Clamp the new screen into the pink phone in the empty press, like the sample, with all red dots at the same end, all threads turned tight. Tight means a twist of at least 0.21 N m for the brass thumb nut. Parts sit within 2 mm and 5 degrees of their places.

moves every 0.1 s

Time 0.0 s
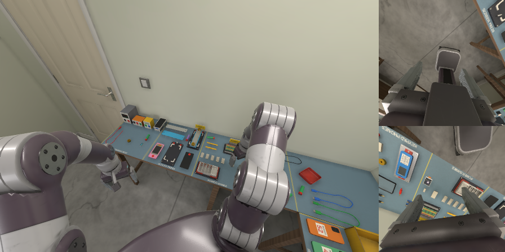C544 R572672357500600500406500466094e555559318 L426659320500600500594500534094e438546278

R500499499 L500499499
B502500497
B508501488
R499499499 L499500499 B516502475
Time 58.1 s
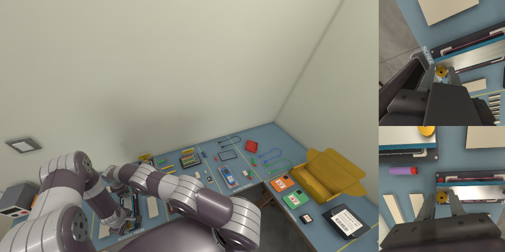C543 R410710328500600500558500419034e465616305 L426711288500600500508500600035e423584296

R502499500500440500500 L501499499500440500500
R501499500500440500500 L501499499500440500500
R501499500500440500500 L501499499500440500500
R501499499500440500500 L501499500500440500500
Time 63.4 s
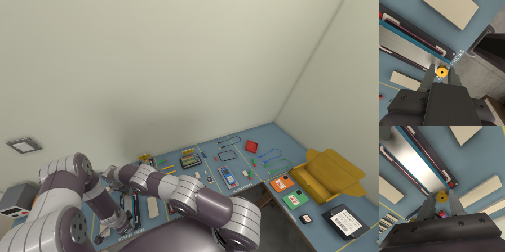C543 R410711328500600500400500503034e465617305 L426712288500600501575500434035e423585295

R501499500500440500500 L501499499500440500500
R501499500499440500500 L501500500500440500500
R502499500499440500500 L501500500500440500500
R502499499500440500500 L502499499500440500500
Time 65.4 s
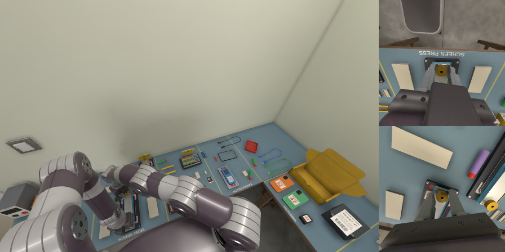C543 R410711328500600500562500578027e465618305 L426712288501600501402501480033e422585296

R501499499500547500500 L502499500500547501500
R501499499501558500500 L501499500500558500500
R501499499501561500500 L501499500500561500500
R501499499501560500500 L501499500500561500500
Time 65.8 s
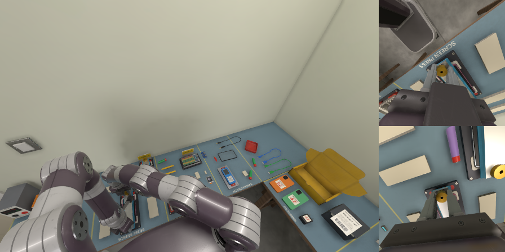C543 R410711328500600500599500512027e465618305 L426712288500600500416500554027e422585296

R501499499500560500500 L501499500500560500500
R501499499500560500500 L501499500500560500500
R501499499500560500500 L501499500500560500500
R501499499500560500500 L501499500500560499500
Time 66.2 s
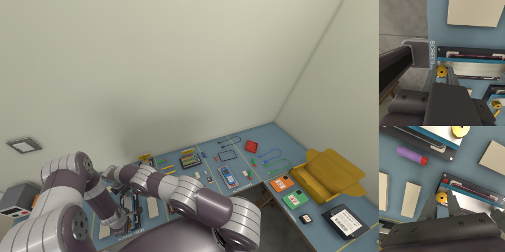C543 R410711328500600500580500440027e465619305 L426713288500600500478500597027e422585296

R502498499501560501500 L501499500500560499500
R501498499501560501500 L501499501501560500500
R502498499500560500500 L501499501501560500500
R502498499500560500500 L501499501501560500500
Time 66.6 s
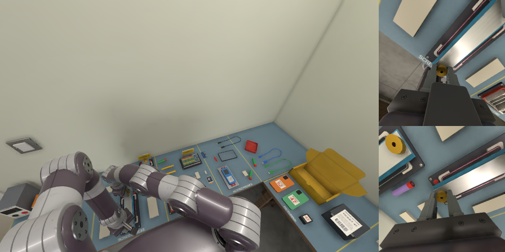C543 R410711328500600501493500400027e465618305 L426713288500600500570500572027e422585296

R501498499500560500500 L501499501501560500500
R501498499500560500500 L501499501501560500500
R501498499500560500500 L501499501501560500500
R501498499501560500500 L501499501501560500500
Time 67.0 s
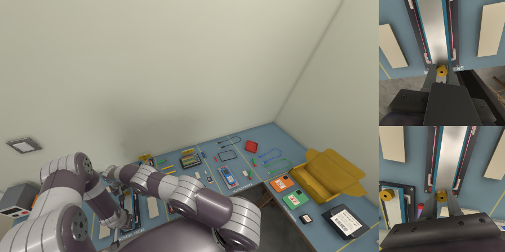C543 R410711328500600500418500443027e465618305 L426713288500600500600500491027e422585296

R501498499501560500500 L501499501501560500500
R501498499501560501500 L501499501501560500500
R501498499500560501500 L501499501501560500500
R501498499500560501500 L501499501501560500500
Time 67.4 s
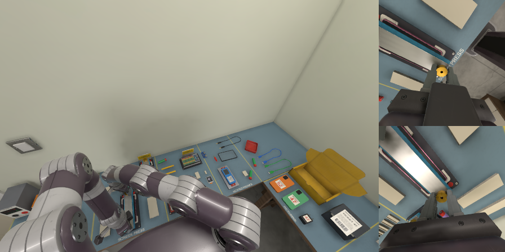C543 R410711328500600500404500527027e465618305 L426713288500600500556500417027e422585295

R501498499500560500500 L501499501501560500500
R501498499501560500500 L501499501501560500500
R501498499501560500500 L501498501501560500500
R501498499501560501500 L501498501501561500500
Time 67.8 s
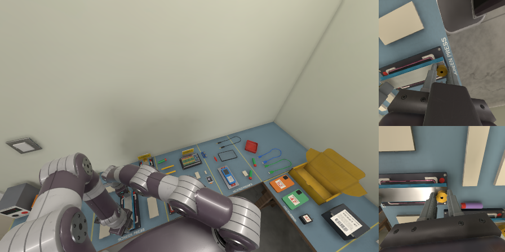C543 R410711328501600500450500587027e465619305 L426713288500600500483500402027e423585295

R501498499501556501500 L501498500501556500500
R501498499500536500500 L501498500501535500500
L501498500501513500500
R501498499500502500500
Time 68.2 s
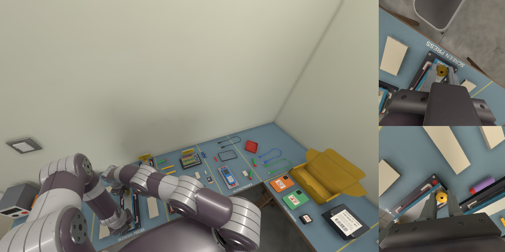C544 R410711328501600500513500599027e465619305 L426713288500600500427500432027e423585294

hold
hold
R501498499500475501510 L501498500500476500510
R501498499500451501508 L501499500500451500508
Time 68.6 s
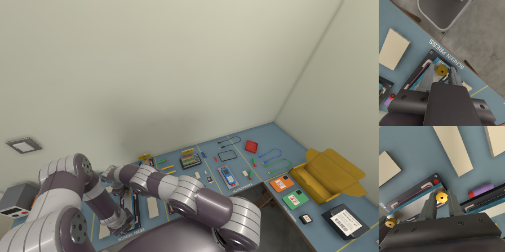C544 R410711328500600500489500599037e465618305 L426712288500600500444500417036e423585294

R501498499500441500500 L502499499500441500500
R502499499500440500500 L502499499500440500500
R502500500499440500500 L501499500500440500500
R502499500499440500500 L501500500500440500500
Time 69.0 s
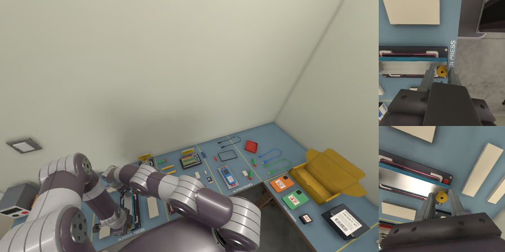C543 R410711328500600500416500555035e465618305 L426713288500600501529501404035e422585295

R502499500500440500500 L501500499499440500500
R501499499500440500500 L501499499499440500500
R501499499500440499500 L501499499500440500500
R502499499500440500500 L502499499500440500500
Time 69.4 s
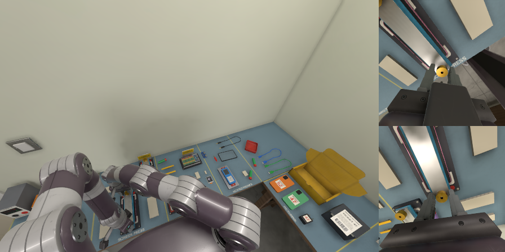C543 R410711328500600501405500470035e465618305 L426713288500600501593500462035e422585295

R502499499499440500500 L502499499500440500500
R502499500499440500500 L501499500500440500500
R501499500500440500500 L501499500500440500500
R501499499500440500500 L501499499500440500500
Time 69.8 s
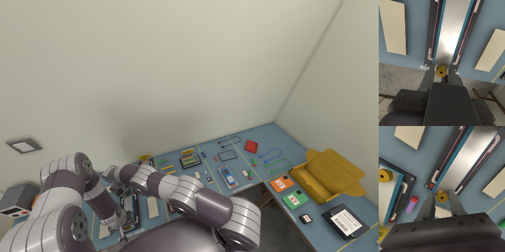C544 R410711328500600500463500407035e465618305 L426713288500600501588500548035e422585295

R501499499500440500500 L501499499500441500500
R501499499500440500500 L501500499500440500500
R501499500500440500500 L501500500500440500500
R502499500500440500500 L501499500500440500500
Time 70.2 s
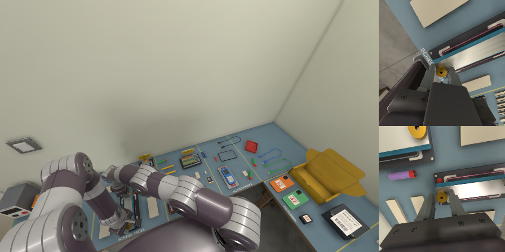C543 R410711328500600500549500413035e465618305 L426713288500600500519500598035e422586296

R502499499500441500500 L501499500500440500500
R501499499500440500500 L501499499500440500500
R501499499500440500500 L501499499500440500500
R501499500500440500500 L501499500500440500500
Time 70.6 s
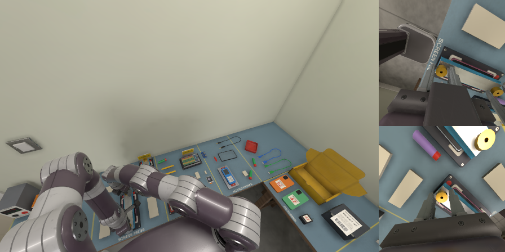C543 R410711328500600500598500482035e465618305 L426713288500600500436500577035e422586296

R501499500499440500500 L501499500500440500500
R502499500499440500500 L501499500500440500500
R502499499500440500500 L501499499500440500500
R501499499500444500500 L502499499500444501500
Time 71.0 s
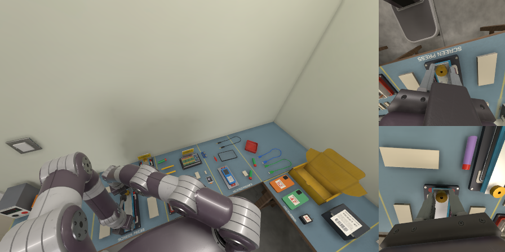C544 R410711328500600500576500565035e465618305 L426713288501600500400501499035e422586296

R501499499500465500500 L502499499500465501500
R501499500500491501486 L501499500500491500486
R501499499500522501500 L501499500500522500500
R501499499500547500500 L501500499500547500500
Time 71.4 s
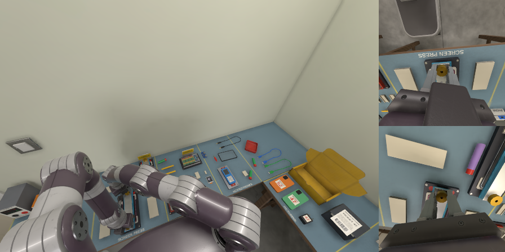C543 R410711328500600500578500563027e465618305 L426713288500600500400500502027e422586296

R501499499500558500500 L501500499500559500500
R501499499501560500493 L501500499501561500493
R501498500501560500504 L501499500501560500504
R501498500500560500500 L501499500500560500500
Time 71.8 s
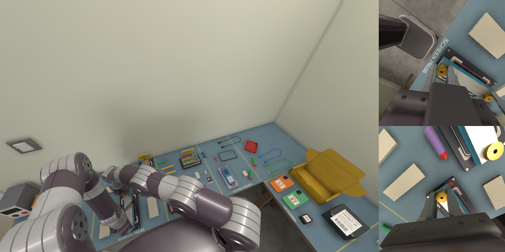C543 R410711328500600500598500480027e465618305 L426713288500600501438500578027e422586296

R502498500500560500500 L500499500500560500500
R502498499501560500500 L500499500500560500500
R502498499501561500500 L500499500501560501500
R502498499500560500500 L500499500501560501500
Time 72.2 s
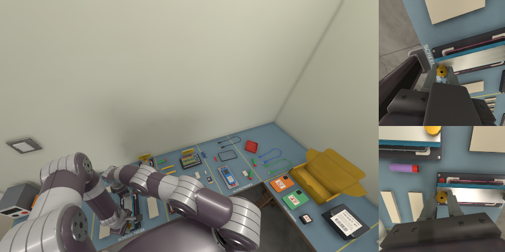C544 R410711328500600501546501411027e465618305 L426713288500600501521499598027e422586295

R502498499500560500500 L500499501500560500500
R502498499500560500500 L500499501500560500500
R502498499500560500500 L500499501501561500500
R502498499500560500500 L501499501501560500500
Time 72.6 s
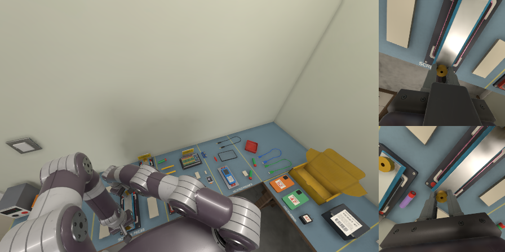C544 R410712328500600500471500404027e465619305 L426713287501600500584500554027e422586295

R502498499500560500500 L501499501501560500500
R502498499501560500500 L501499501501560500500
R502498499501560500500 L501499501501560500500
R502498499500560500500 L501499501501560500500
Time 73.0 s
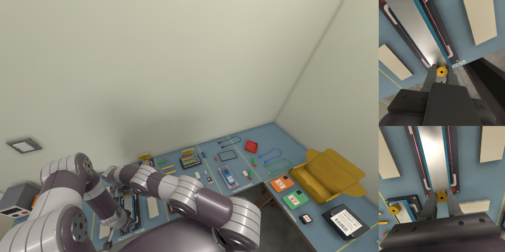C543 R410712328500600500404500473027e465618305 L426713287500600500591500459027e423586295

R501498499500560500500 L501499501501560500500
R501498499500560500500 L501499501501560500500
R501498499501560500500 L501499501501560500500
R501498499501560500500 L502499501501560500500
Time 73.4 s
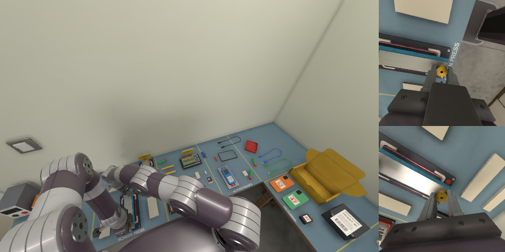C543 R410712328501600500418500557027e465619305 L426713288500600500526500404027e423586295

R501498499501560501500 L502499501501560500500
R501498499501560501500 L502499501501561499500
R501498499500560501500 L502499501501560499500
R501498499500556501500 L502499500501556500500
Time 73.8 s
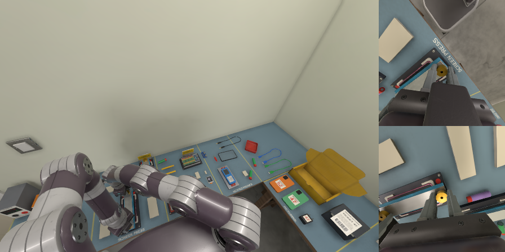C543 R410712328500600500492500600027e465619305 L426713288500600500442500418027e423586295

R501498499501535500500 L502499500501536500500
R501498499501513500500
hold
hold
L501499499500500500500
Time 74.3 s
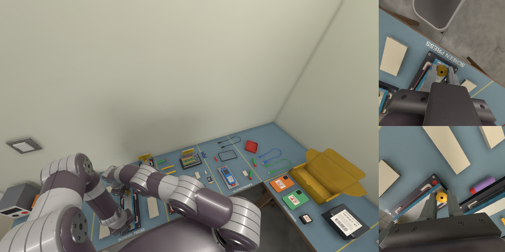C544 R410712328500600500513500599027e465618305 L426713288500600500426500432027e423586295

hold
hold
hold
R501498499500477500510 L501499500500476500510
R501498499500453500508 L502499500500453500508
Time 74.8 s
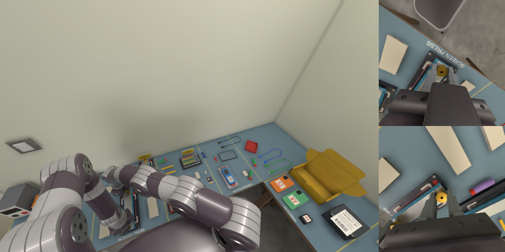C544 R410712328500600500501500600035e465618305 L426713288500600500435500424035e423586295

R502498499499444500500 L502499500500444500500
R502499500499443500500 L501499500500444500500
R501500500500443500500 L501499500500443500500
R501500500500443500500 L501499500500443500500
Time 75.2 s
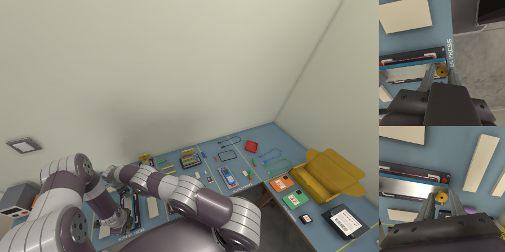C543 R410711328500600500426500568035e465618305 L426713288500600500513500401035e423586295

R502499499500444500500 L501499499500443500500
R502499499499444500500 L501499499500443500500
R502499499499443500500 L501499499500444500500
R501499500500443500500 L501500500500444500500
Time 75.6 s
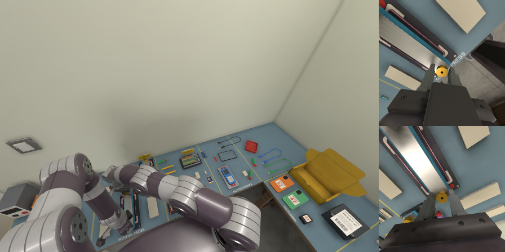C543 R410712328500600500400500491035e465618305 L426713288500600501582500443035e422586295

R501499500500443500500 L501500500500443500500
R501499499500444500500 L501499499500443500500
R502499499500444500500 L501499499500444500500
R502499499500443500500 L501499499500444500500
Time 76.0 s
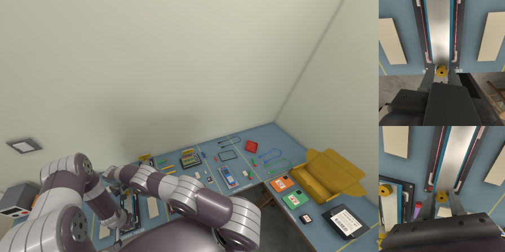C543 R410712328500600500432500427035e465618305 L426713288500600501599500513035e422586295

R501498499500443500500 L502499500500443500500
R501499500500444500500 L502499500500443500500
R501499500500444499500 L501499499500443500500
R502499499500443499500 L501499499500443500500
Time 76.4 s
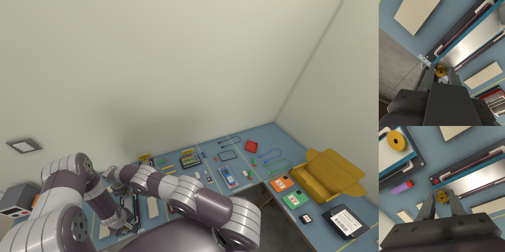C543 R410712328500600500519500402035e465619305 L426713288500600501548500588035e423586296

R501499499500443500500 L501499500500444500500
R501499499499447500500 L501500500500448500500
R501499500500467500500 L501500499500467500500
R502499500500491500484 L501499499500490500485
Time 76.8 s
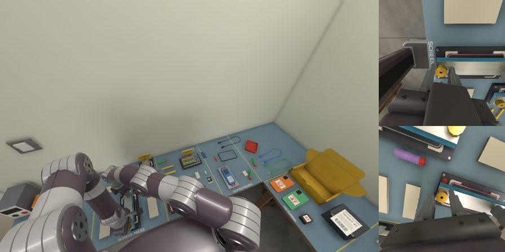C543 R410712328500600500578500438035e465619305 L426713288500600500480500598035e423586296

R502499499500519500500 L501499499500519500500
R501499499500540501500 L501499501501540500500
R501499499501550500500 L501499501501550500500
R501499499501551500500 L501499501501552500492
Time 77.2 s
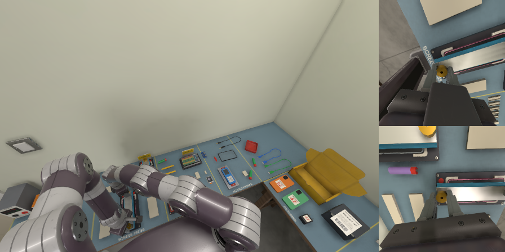C543 R410712328500600500542500409026e465619305 L426713288500600500526500597027e423586296

R501499499500551501500 L501499501501552500500
R501499499500551501500 L501499501501551500500
R501499499500551500500 L501499501501551500500
R501499499500550500500 L501499501501550500500
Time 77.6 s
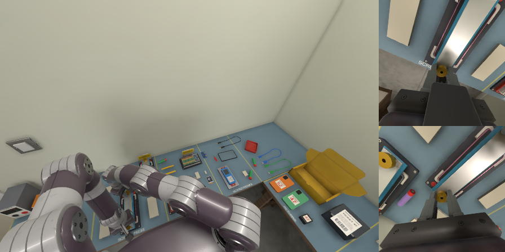C543 R410712328500600500477500403026e465619305 L426713288500600500580500560027e423586295

R501499499501543500500 L501498501501543500500
R501499499501534500500 L501498501500535500500
R501499499500530501500 L501498501500532500500
R501499499500530501500 L501498501501531500500
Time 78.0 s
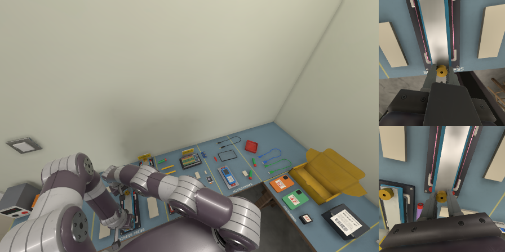C543 R410712328500600500423500436026e465619305 L426713288500600500600500500027e423586295

R501499499500530500500 L501498501501530500500
R501499499500530500500 L501498501501530500500
R501499499500530500500 L501498501500530500500
R501498499501530500500 L501498501500531500500
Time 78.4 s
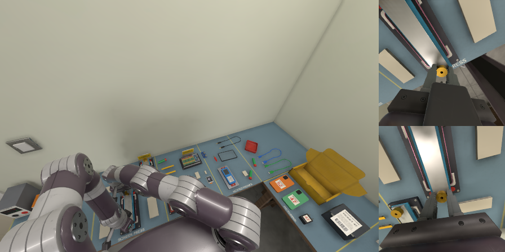C543 R410712328500600500403500476026e465619305 L426713288500600500590500457027e423586295

R501498499501529500500 L501498501501531500500
R501498499500529500500 L501498501501530500500
R501499499500531501500 L501499500500530500500
R501499500500489500500 L501499499500489500500
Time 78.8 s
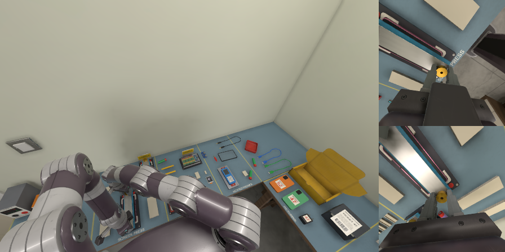C543 R410712328500600500402500519027e465619305 L426713288500600500563500423027e422586295

hold
hold
hold
hold
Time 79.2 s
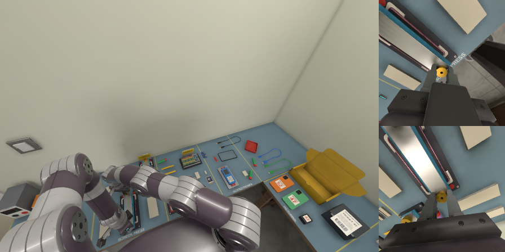C543 R410712328500600500400500498026e465619305 L426713288500600501578501437027e422586295

R501499499501513500500 L501499499500513500500
R501499499501527500500 L501499499500527500500
R501499499500534500500 L501499500500534500500
R501499499500535501500 L501499500500534500500
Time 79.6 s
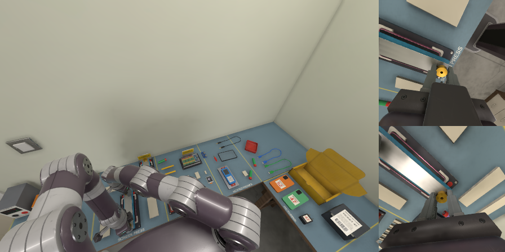C543 R410712328501600500406501535028e465619305 L426713288500600500549500413028e422586295

R501499500501535501500 L501499500500535501500
R502499500501532500500 L501499500500532501500
R502499499500520500500 L501499500500521500500
hold
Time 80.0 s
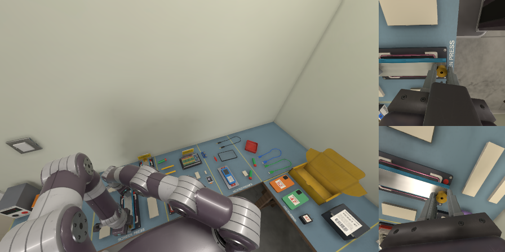C543 R410712328500600501425500566027e465619305 L426713288500600500515500401027e423586295

hold
R502499500500501500500
hold
R502499500500501500514 L501499500501500500515
hold
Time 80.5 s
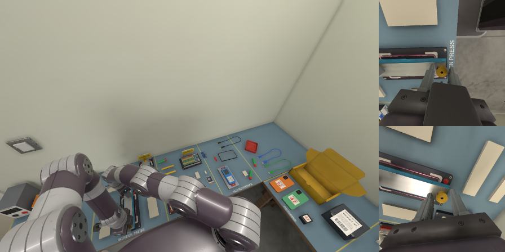C543 R410712328500600500425500566041e465619305 L426713288500600501514501401042e423586295

hold
hold
R501495499 L501496499
R501490499 L501491499
R501482499 L501483499
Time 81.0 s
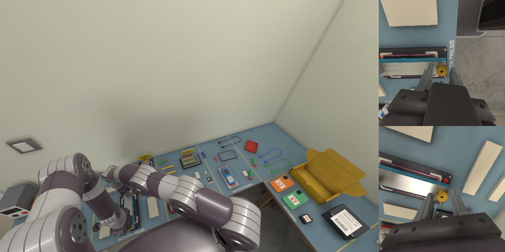C544 R410710328500600500425500566041e465617305 L426712288500600501514501401042e423584294

R502474499 L500475499
R509472499500500500510 L493474499500500501509
R522476499 L481480497
R536478500500500500511 L468484496499500500514
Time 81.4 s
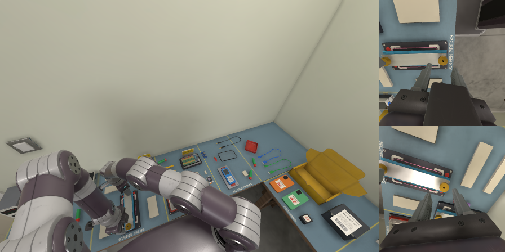C543 R414700328500600501425500566051e466603305 L422702287500600501514501401051e421574289

R547476501 L457484495
R552474500500500499510e514469502 L452483495500500500510e470485478
R552475500 L453483495
R544479500 L462486496
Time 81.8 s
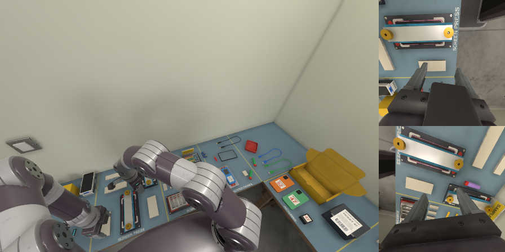C543 R434690329500600501425499567070e478583306 L402695285500600500514500401070e409568280

R529486500 L475490498500500500500
R515494499 L487495498
L495498498
R502499500
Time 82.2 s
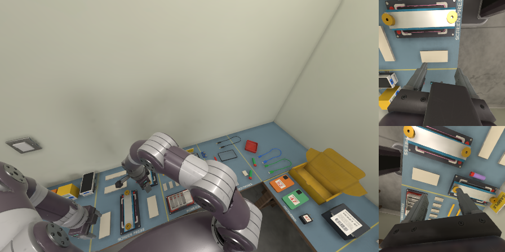C543 R441686329500600501425500567070e482577306 L395693284500600500514500401070e406566276

hold
hold
R502499499
hold
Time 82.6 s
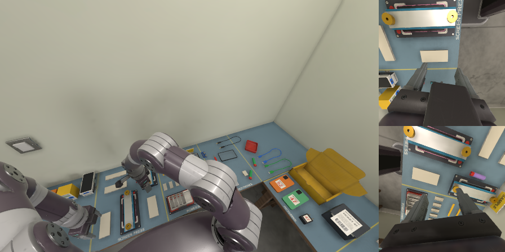C543 R441686329501600501425500567070e482577306 L395693284500600500514500401070e406566276

L503499500
L503499501
hold
hold
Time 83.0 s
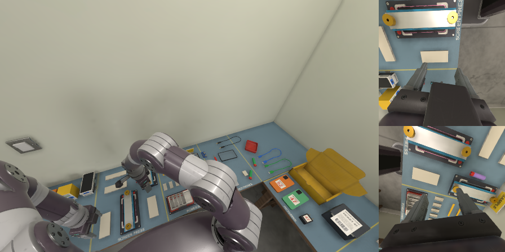C543 R441686329501600501425500567070e482577306 L395693285500600500514500401070e407566276

hold
hold
hold
hold
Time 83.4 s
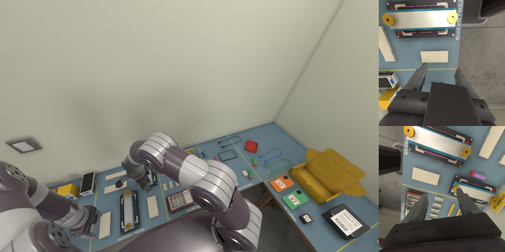C543 R441686329501600501425500567070e482577306 L395693285500600500514500401070e407566276

hold
hold
hold
hold
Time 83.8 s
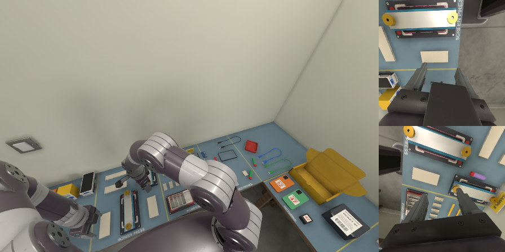C543 R441686329501600501425500567070e482577306 L395693285500600500514500401070e407566276

done
